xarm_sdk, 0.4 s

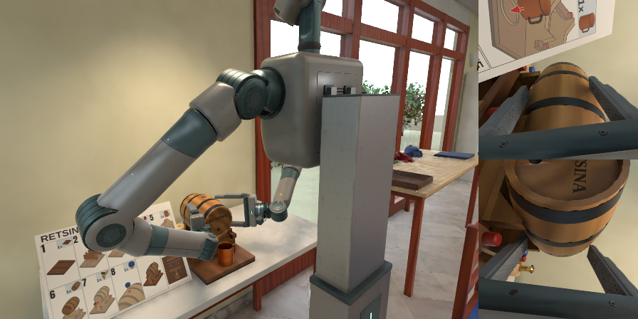R 458 69 175, 79 61 -6, 8 -1 100, 107. L 449 212 177, 95 -31 -8, 8 -2 100, 107. Base. Camera -463 671 636, 77 -60 -21, -62 -78 -3
right.set_servo_cartesian([457.8, 68.8, 174.5, 93.6, -3.3, 127.3])
right.set_gripper_position(711)
left.set_servo_cartesian([449.1, 211.6, 176.9, 94.7, 0.4, 72.1])
left.set_gripper_position(714)
base.move(0.0, 0.0, 0.0)

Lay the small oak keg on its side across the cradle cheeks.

right.set_servo_cartesian([455.3, 71.5, 178.9, 93.1, -3.3, 129.9])
right.set_gripper_position(811)
left.set_servo_cartesian([450.4, 208.8, 180.6, 94.0, 1.2, 69.3])
left.set_gripper_position(780)
base.move(0.0, 0.1, 0.0)
